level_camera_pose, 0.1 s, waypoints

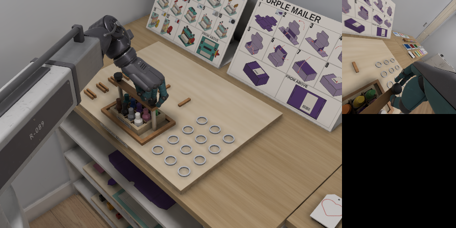R -74 721 871, 0 100 1, 92 0 -40, 33, tips 15 23 122, 24 70 123, 5 71 123, -8 29 67, -17 31 58. Base. Camera 868, -2 67 75, 100 3 0
R482680468500600501592500460033t500500500i500500500m500500500r500500500l500500500 B500500500

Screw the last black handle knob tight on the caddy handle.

R481680468501600501599499487035t500499500i500502500m500502500r500501504l500500505
